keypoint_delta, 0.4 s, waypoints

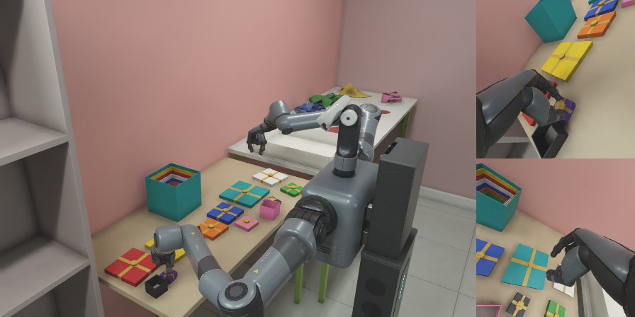R 84 705 1626, 0 100 0, -67 0 74, 15, tips 17 24 123, 25 68 124, 6 44 74, -13 40 66. L -228 904 1099, 0 100 0, 43 0 -90, 9, tips 16 -28 124, 25 -62 125, 6 -44 70, -13 -41 61. Base. Camera 1698, 0 42 91, 100 -1 0

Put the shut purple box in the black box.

R499500500504500497498500503t500500500i500500500m500500500r500500500 L499481501497499507505499491t500495499i500504498m500500500r500500500 B500500500
